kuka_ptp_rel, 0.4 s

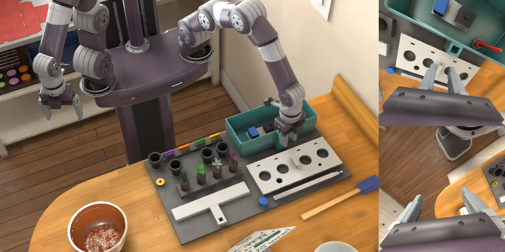R joints 50 -16 11 141 0 44 -25, 183 -333 261, 0 0 -100, 42 91 0, 94. L joints 18 40 10 90 -3 38 -2, 489 338 127, 2 4 -100, -25 97 4, 32. Torso joints 827. Base. Camera 1378 -324 1519, -60 21 -77, 38 92 -5

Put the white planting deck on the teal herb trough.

L: PTP_REL {A1 0.37, A2 7.18, A3 -3.05, A4 -9.60, A5 2.05, A6 7.22, A7 -14.02}
